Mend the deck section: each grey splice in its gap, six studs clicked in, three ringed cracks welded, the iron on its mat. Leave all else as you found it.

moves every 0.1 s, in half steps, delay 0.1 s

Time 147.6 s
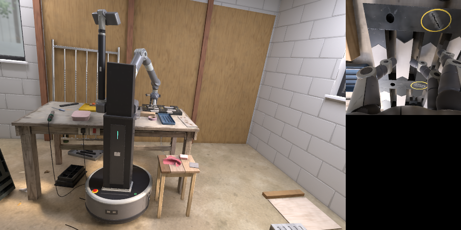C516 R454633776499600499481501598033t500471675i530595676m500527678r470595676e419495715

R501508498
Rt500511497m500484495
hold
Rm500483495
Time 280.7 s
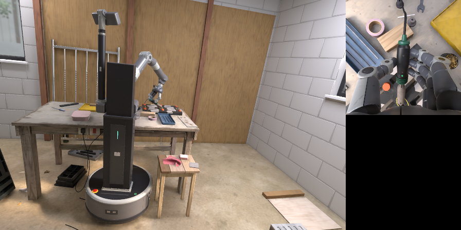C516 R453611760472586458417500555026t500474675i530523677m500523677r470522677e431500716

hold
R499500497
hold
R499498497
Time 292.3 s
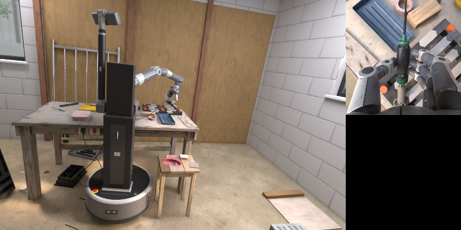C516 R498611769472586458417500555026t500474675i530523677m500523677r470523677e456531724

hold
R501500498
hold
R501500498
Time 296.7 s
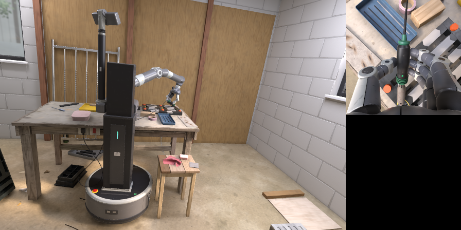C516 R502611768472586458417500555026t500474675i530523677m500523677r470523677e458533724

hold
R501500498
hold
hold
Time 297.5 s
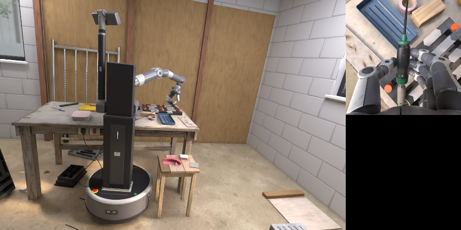C516 R503612768472586458417500555026t500474675i530523677m500523677r470523677e458534724

R501498498
hold
R501500498
R501500498
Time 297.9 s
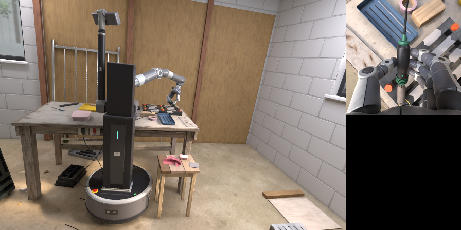C516 R503611768472586458417500555026t500474675i530523677m500523677r470523677e458534724

R501500498
R501500498
R501500498
hold
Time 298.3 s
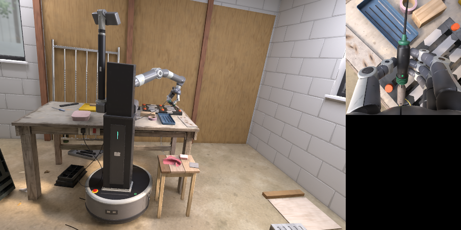C516 R503612768472586458417500555026t500474675i530523677m500523677r470523677e459534724

R501500498
hold
R501498498
R501498498
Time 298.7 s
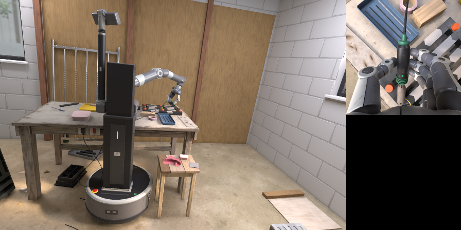C516 R504612767472586458417500555026t500474675i530523677m500523677r470523677e459534724

R501500498
hold
R501500498
hold
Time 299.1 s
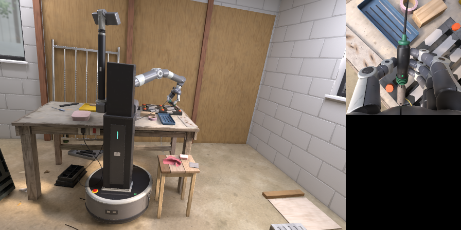C516 R504612767472586458417500555026t500474675i530523677m500523677r470523677e459535724

R503500499
hold
hold
hold
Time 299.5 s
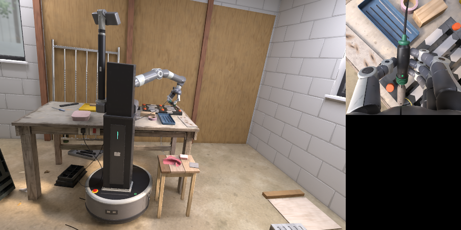C516 R505612767472586458417500555026t500474675i530523678m500523677r470523677e459535724

hold
hold
R501498498
hold
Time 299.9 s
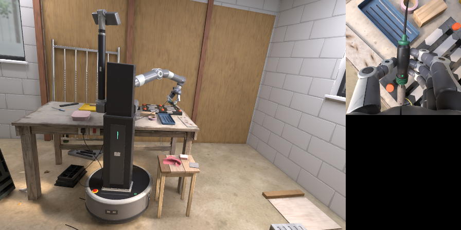C516 R505612767472586458417500555026t500474675i530523678m500523677r470523677e459535724

R501500498
R501500498
hold
R501500498
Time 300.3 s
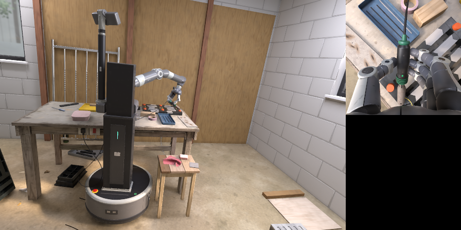C516 R505612767472586458417500555026t500474675i530523678m500523677r470523677e459536724

hold
R501500498
R501498498
hold
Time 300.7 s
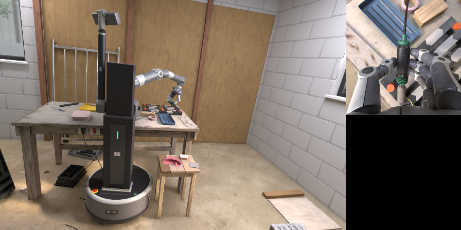C516 R505612767472586458417500555026t500474675i530523678m500523677r470523677e460536724

R501500498
hold
hold
R501498498
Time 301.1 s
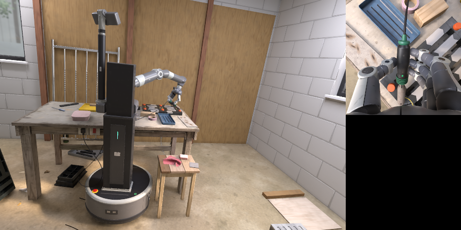C516 R506612767472586458417500555026t500474675i530523678m500523677r470523677e460536724

hold
R501500498
hold
hold
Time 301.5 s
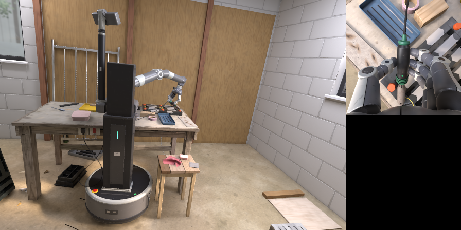C516 R506612767472586458417500555026t500474675i530523678m500523677r470523677e460536724

R495490516504494498500
R491482534511486497500
R484492549516480496500
R483512558520476494500
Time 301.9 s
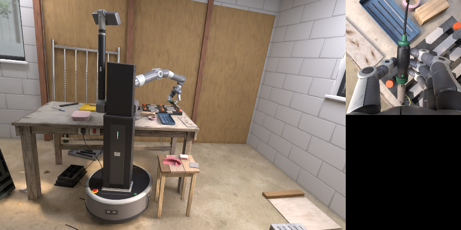C516 R505610771475588460414498551026t500474675i530523677m500523677r470523678e459535724

R485520563523474493500
R484518565525472494500
R486516564525472494500
R486518564526474492500
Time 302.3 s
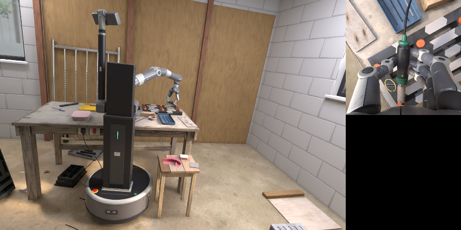C516 R502614784485594471406495533026t500474675i530523677m500523677r470523678e455532726

R484520565526474492500
R484518565526474495500
R486518564526472495500
R489520561526474492500
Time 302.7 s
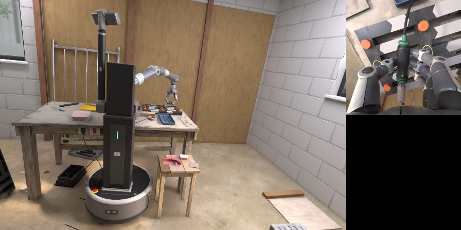C516 R499619798494599486401496512026t500474675i530523677m500523677r470523678e452530726

R487516555523478493500
R490512543519482495500
R497506524513488498500
R500500507505496499500
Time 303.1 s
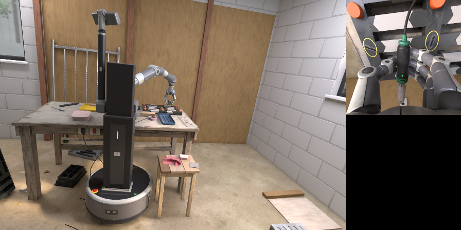C516 R496623811499600500400499495026t500474675i530523677m500523677r470523678e451529727

hold
R500498500503500499500
hold
hold
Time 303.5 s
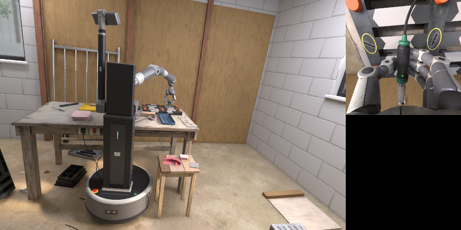C516 R496624812500600502400500493026t500474675i530523677m500523677r470523678e451528726

hold
hold
R500496500503498499500
hold
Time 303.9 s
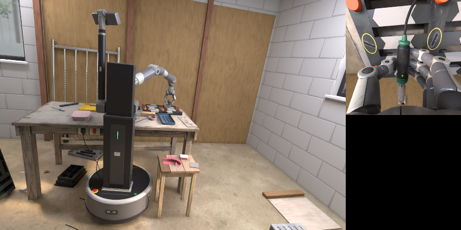C516 R496623811500600503400500493026t500474675i530523677m500523677r470523678e451528726

R500498500
hold
hold
hold
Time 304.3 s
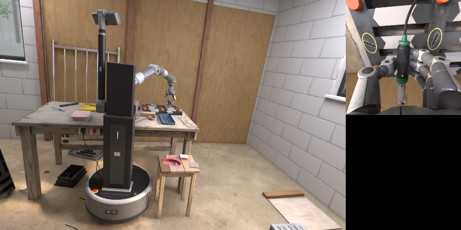C516 R497623812500600503400500492026t500474675i530523677m500523677r470523678e451527726

R508464486500500500500
R516430474
R521408466500498500500
R520406460
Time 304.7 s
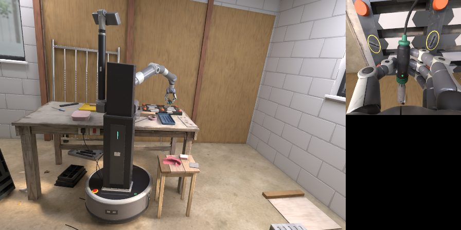C516 R498616809500600503400500492026t500474675i530523677m500523677r470523678e451522723

R523406458497498501500
R526406453497496501500
R529414445497496501500
R531424434497496501500e495454462
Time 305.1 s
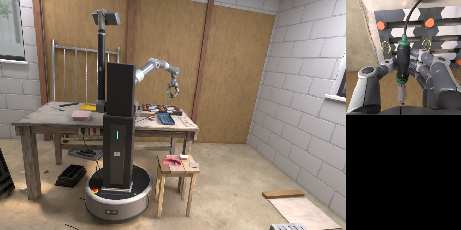C516 R503596800500600502401500490026t500474675i530523677m500523677r470523678e451512716

R535438423497494501500
R538450415500494500500
R540466407500494500500r500485494
R541478403499492502500
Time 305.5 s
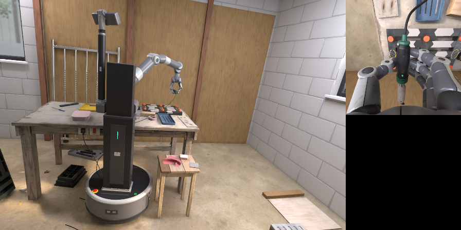C516 R511582783500600501401501486026t500474675i530523677m500523677r470523678e450501705

R540488405499492502500
R541494406500494500500
R537496413498494499500e518478440
R532496421498494499500e534486429
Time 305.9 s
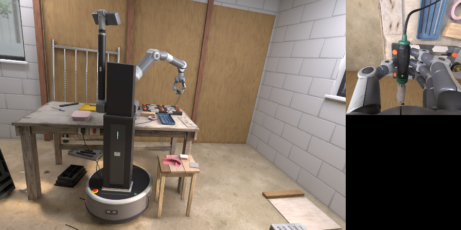C516 R520580762500600501402500481026t500474675i530523677m500523677r470523677e451492693

R531496425499494502500e539492425
R530496427499494502500e540498424
R529496429500494500500e539502421
R529498429500496500500e541508417
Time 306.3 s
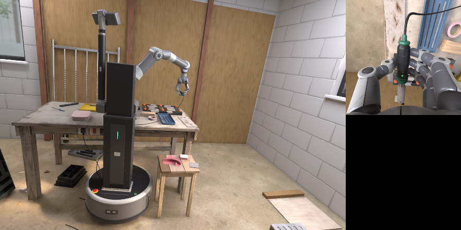C516 R527579745500600500403500476026t500474675i530523677m500523677r470523677e458490677

R530496427502496501500e543516414
R529498429502494501500e547526412
R530504427500494500500e552538407
R534512425500494500500e559554400
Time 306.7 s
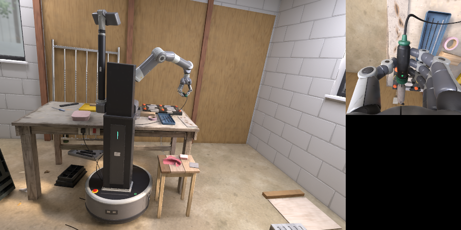C516 R533579729500600500404500472026t500474675i530523677m500523677r470523677e467493657

R535524428e557566406
R531536437502496501500e556578417
R530546448e544570436
R529560457e519532469
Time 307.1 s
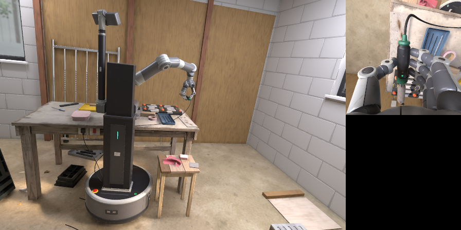C516 R540584713501600500405501468026t500474675i530523677m500523677r470523677e479507636

R525572466e508514491
R519578476500498500500e511518497
R519576481
R517568484
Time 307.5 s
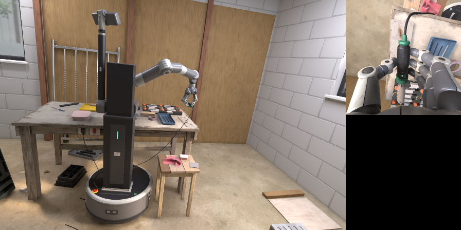C516 R546600705500600500405500467026t500474675i530523677m500523677r470523677e482514632

R511552490
R505526496
R501504498
hold
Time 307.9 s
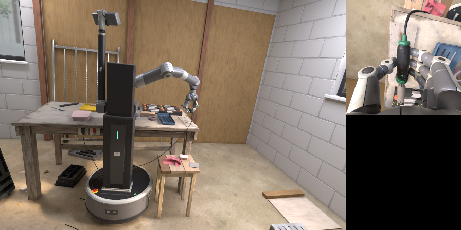C516 R549612703500600500406500467026t500474675i530523677m500523677r470523677e485519631

hold
hold
hold
hold
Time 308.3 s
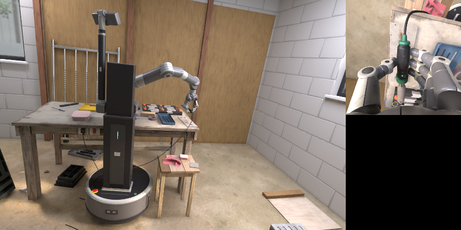C516 R549612703500600500406500467026t500474675i530523677m500523677r470523677e485519631

hold
R502528497
R503562495500498500500e516532496
R504580493e522544495
